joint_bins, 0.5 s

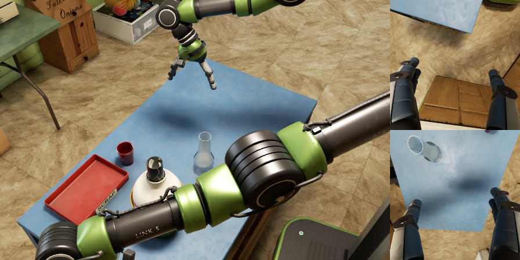R joints -15 73 3 11 -114 16, 682 -39 286, 0 0 -100, 100 0 0, 126, tips 0 -75 146, 12 74 147, -12 74 147. L joints 42 64 21 -28 -114 -47, 530 684 286, 0 0 -100, -100 0 0, 126, tips 0 75 145, 12 -74 147, -12 -74 147. Torso joints 766. Base. Camera 320 840 1062, 25 -63 -73, -92 -38 1

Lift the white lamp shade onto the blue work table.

128 129 126 128 129 128 255 128 128 128 128 128 128 128 128 128 128 127 131 128 126 127 255 128 128 128 128 128 128 128 128 128 128 126 130 122
